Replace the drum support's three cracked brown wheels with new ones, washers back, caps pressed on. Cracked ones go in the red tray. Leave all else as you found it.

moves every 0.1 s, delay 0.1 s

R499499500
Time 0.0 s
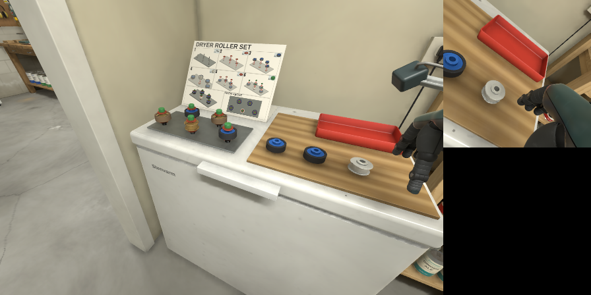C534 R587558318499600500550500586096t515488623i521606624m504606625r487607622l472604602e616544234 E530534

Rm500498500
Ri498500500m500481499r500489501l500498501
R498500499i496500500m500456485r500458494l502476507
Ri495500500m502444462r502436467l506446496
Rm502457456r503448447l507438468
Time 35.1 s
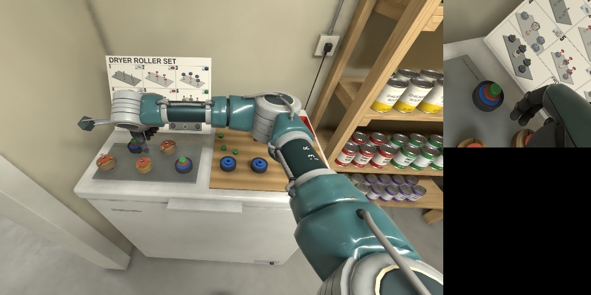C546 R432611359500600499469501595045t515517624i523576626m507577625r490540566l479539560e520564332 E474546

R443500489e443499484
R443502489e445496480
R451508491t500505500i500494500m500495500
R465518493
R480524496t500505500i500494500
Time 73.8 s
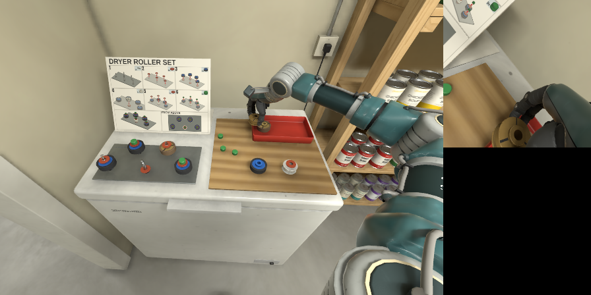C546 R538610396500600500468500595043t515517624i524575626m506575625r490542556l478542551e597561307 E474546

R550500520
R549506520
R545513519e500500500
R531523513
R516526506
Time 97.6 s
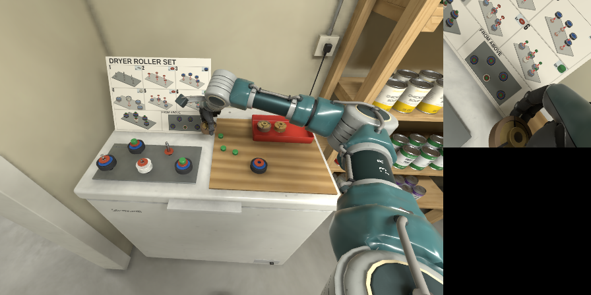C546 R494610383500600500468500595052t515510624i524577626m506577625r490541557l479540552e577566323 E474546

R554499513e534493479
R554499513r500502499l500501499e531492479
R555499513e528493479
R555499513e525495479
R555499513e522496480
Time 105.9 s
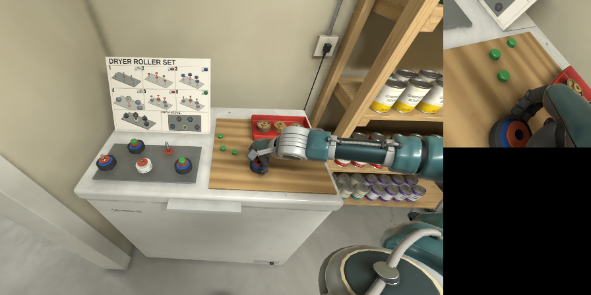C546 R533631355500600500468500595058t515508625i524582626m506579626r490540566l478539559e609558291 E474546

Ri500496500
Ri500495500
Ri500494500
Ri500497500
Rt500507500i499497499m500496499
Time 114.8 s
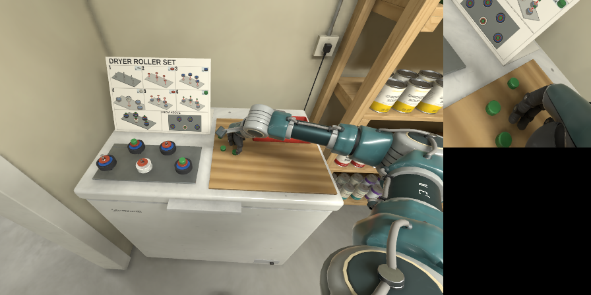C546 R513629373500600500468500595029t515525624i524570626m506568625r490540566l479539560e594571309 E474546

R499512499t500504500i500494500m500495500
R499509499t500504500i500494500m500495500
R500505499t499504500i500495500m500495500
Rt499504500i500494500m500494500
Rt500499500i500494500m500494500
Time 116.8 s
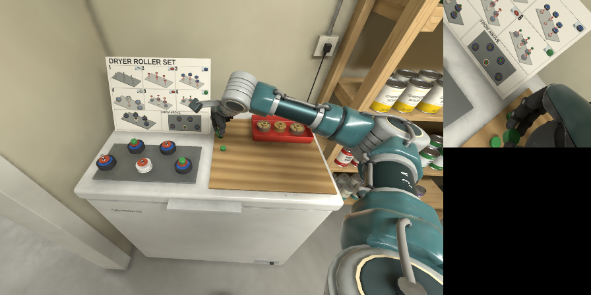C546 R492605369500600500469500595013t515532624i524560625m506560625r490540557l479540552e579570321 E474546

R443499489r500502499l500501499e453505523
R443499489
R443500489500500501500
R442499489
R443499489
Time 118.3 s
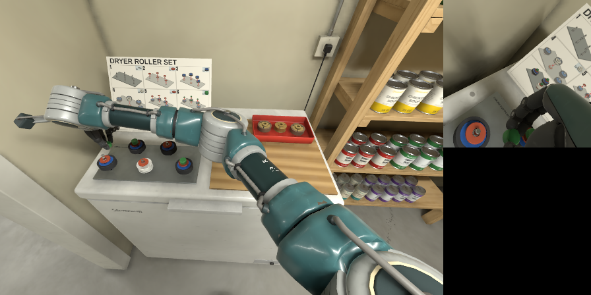C546 R405607354499600500469500595013t515532624i524560625m506560625r490542556l478541551e497569323 E474546

R485511497
hold
hold
R501500499
hold
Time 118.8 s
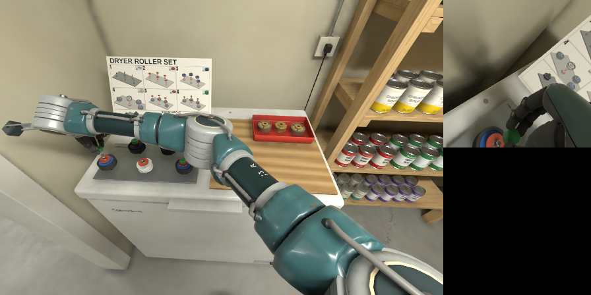C546 R401610354498600500469499595013t515532624i524560625m506560625r490542556l478541551e493570321 E474546

hold
R500500499
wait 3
R501507497
R501514497
R501517498
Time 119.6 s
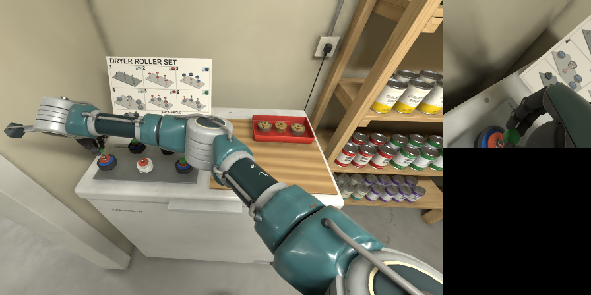C546 R401613353498600500469499595013t515532624i524560625m506560625r490542556l478541551e493572320 E474546

R500513499
R500510498
R500508498
hold
hold
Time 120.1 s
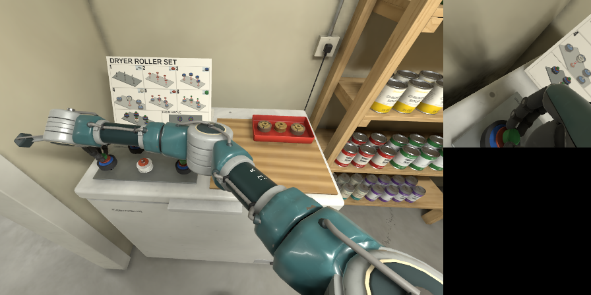C546 R401619353498600500469499595013t515532624i524560625m506560625r490542556l478541551e494575320 E474546

hold
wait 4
R500502499t502525490i497487495m500487494r500501500l500501500
R500506499i497486495
R500509499t502526490
R501510498
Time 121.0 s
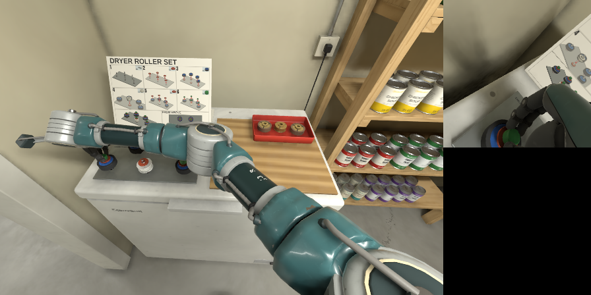C546 R401619353498600500469499595013t515532624i523560625m507560625r490543556l478542551e493575320 E474546

R501509498
hold
R501504498
R501500498
R501496498
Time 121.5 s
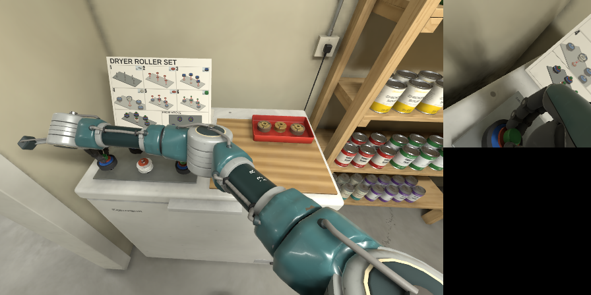C546 R401620354498600501469499595013t515532624i523560625m507560625r490543556l478542551e493575320 E474546

R501494498
R501494498
hold
hold
Rt501514496i499493498m499493497
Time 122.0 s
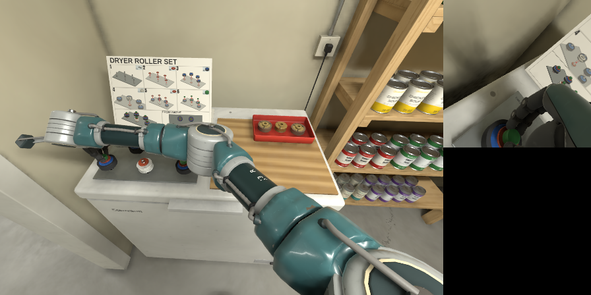C546 R401619353498600500469499595014t515532624i523560625m507561626r490543556l478542551e494575319 E474546

R501497499t500499500i500499500m500499500
Ri500501500m500501500
Rt500499500i500501500m500502500
Rt500499499i499502499m500502499
Rt500497500i500502500m500503500
Rt500492500i500509500m500508500r500499502l501498502
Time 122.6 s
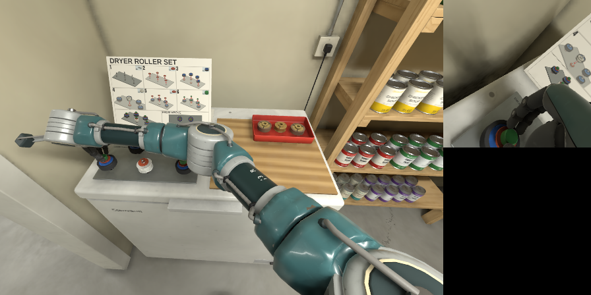C546 R401618353498600500469499595019t515529624i523563625m507564625r490543556l478542551e494575320 E474546

Rr500498506l500499503
R500501498i500506500r500499505l501498506
R500501498r500499503l500499503
R500501498r500500502
Rr500500502l500499503
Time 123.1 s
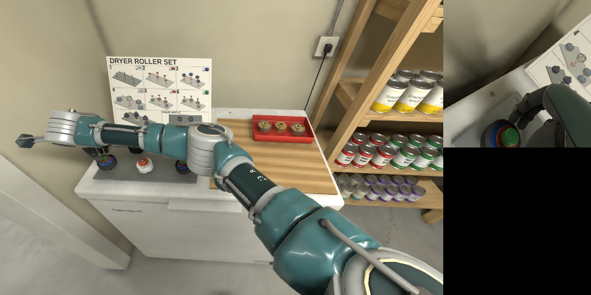C546 R401619353498600500469499595034t515522624i523571626m507571626r490541562l478540556e494575320 E474546

Rr500500502l501499503
Rr500500502
R503493500r500500502l500500502
R510482503l500500501
R523478509r500500502e520492513
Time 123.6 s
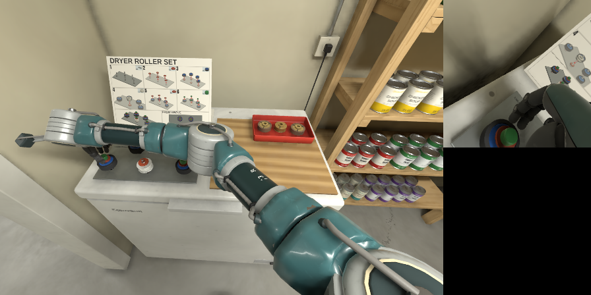C546 R403616354498600500469499595034t515522624i523571626m507571626r490541565l478539559e496574321 E474546

R538485515r500499501e535496518
R549493520e545501519
R553498521e549503517
R552499520500500499500e548502513
R551500520e548503509
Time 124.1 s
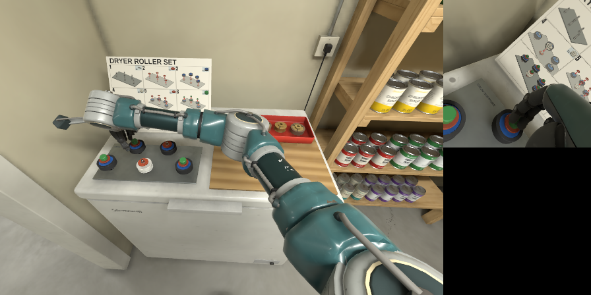C546 R427612364498600500469499595034t515522624i523571626m507571626r490540566l479539560e518574330 E474546

R550499520e547502506
R551500521e546500504
R551499521
R551499521
R550500520
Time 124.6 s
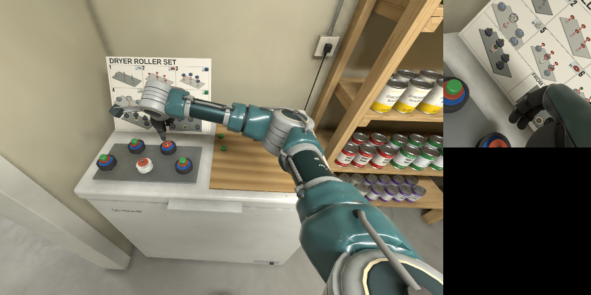C546 R453612376498600500469499595034t515522624i523571626m507571626r490540566l479539559e543574331 E474546

R551500520500500499500
R551500520e540495493
R551498521e540493491
R551499521
R550501520
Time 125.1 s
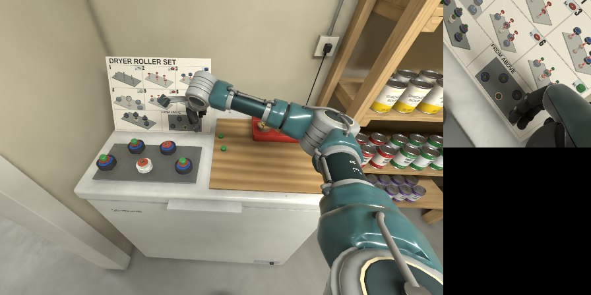C546 R480612387499600500469500595034t515522624i523571626m507571626r490540566l479539559e564572327 E474546

R547510519
R541523517
R530533512500500499500
R515537506
R505529501
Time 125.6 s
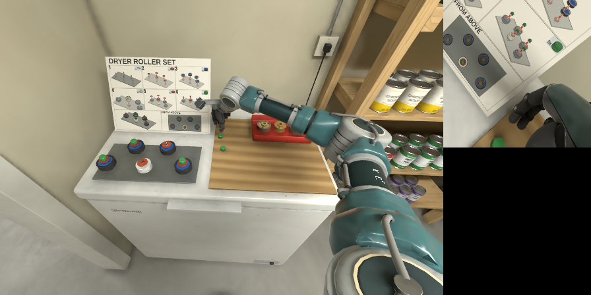C546 R499625395500600500469500595034t515522624i523571626m507571626r490540566l479539559e573575322 E474546

R500514499
hold
R500499498
Re500497501
hold
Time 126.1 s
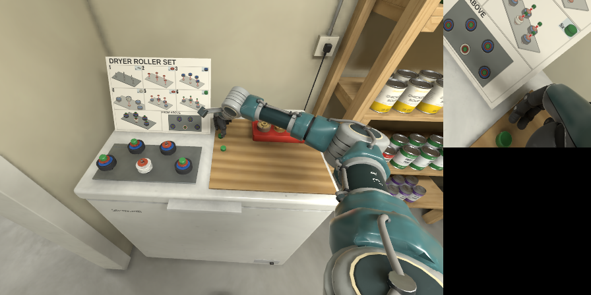C546 R499629395500600500469500595034t515522624i523571626m507571626r490540566l479539559e574576322 E474546

R499499499
hold
hold
hold
R499498499
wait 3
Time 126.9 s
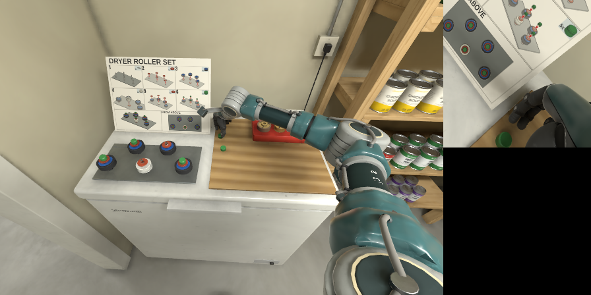C546 R499628395500600500469500595034t515522624i523571626m507571626r490540566l479539559e574576322 E474546

R500505498t500504501i500494500m499494500
R500511498t500504501
R500512499t500505500i500494500m500494500
R499509499t500507500i500494500m500494500
Ri500494500m500494500
R500501498t500505500i500494500m500494500
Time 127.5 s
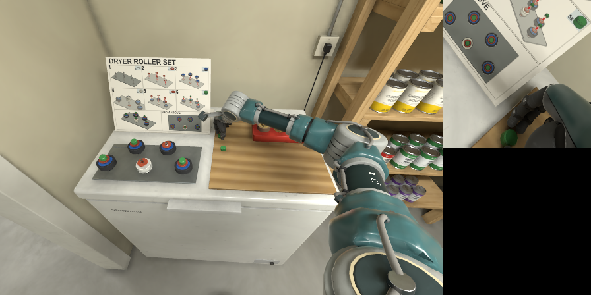C546 R499633395500600500469500595019t515529625i524563626m506563626r490540566l479539559e573578322 E474546

Rt500501499m500499499
Rt501511497i499496498m500495497r500500499l500500499
Rt502520493i499492496m500492495r500500497l501500498
Rt503527490i498489495m499488494l501500497
Rt502525491m499489495r500500497
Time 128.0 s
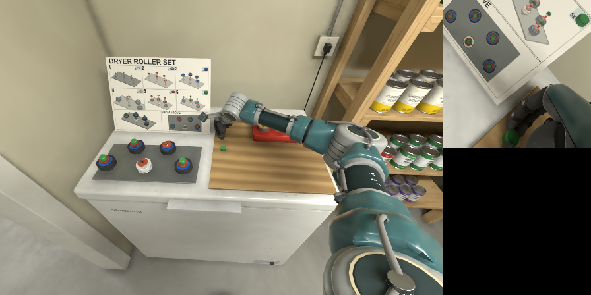C546 R499633395500600500469500595014t515531624i524560625m506560625r490540564l479539558e573578322 E474546

R499499499r500500497l501500497
R499497499r500500497
R499485499t502523491r500500497l500501498
R499470498r500500497l500500498
R497457496
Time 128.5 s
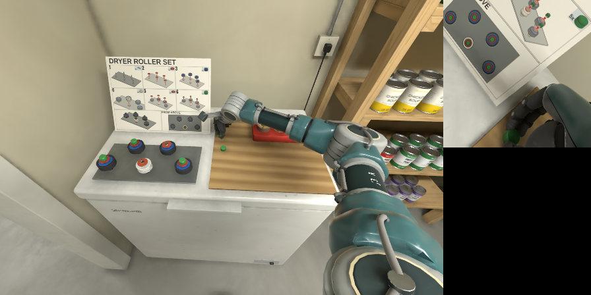C546 R499629395500600500469500595013t515532624i524560625m506560625r491540560l479539554e574576322 E474546

R493452493i498488496r500501498l500501498
R484453488e495484506
R476459482500500500500
R467473475r499501499l500501499
R460486471
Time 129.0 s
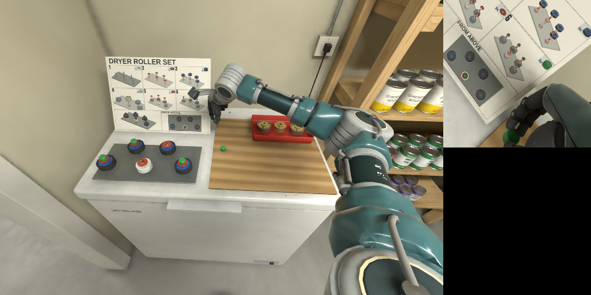C546 R491607390500600500469500595013t515533624i524560625m506560625r491541558l479540552e570569325 E474546

R457495469
R456498469500500501500r500501499l500501499
R457500469e471502509
R457500469e470502508
R457499469e465501508
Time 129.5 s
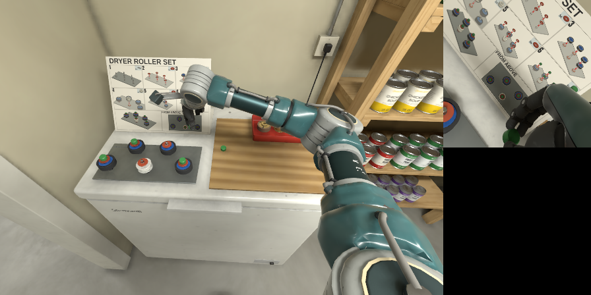C546 R469605375499600500469499595013t515533624i524560625m506560625r490542556l478542551e556571330 E474546

R456499469e465503506
R456500469e462503505
R457501469e461503503
R457501469e460503501
R458502470500500501500e461503499
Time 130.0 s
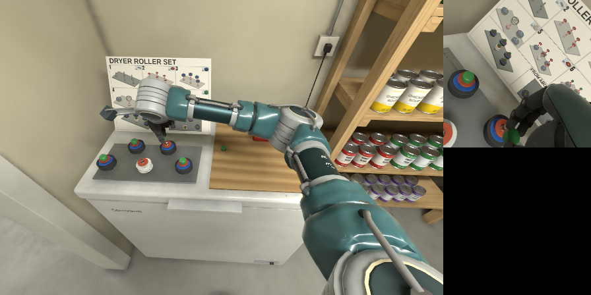C546 R447605359499600500469499595013t515533624i524560625m506560625r490542556l478542551e535572332 E474546

R467510476
R478515483
R489511491
hold
R500500499
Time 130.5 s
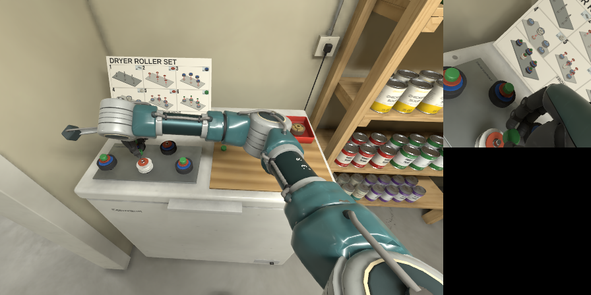C546 R434610350498600500469499595013t515533624i524560625m506560625r490542556l478542551e526575331 E474546

hold
hold
hold
R500507499
R500514499
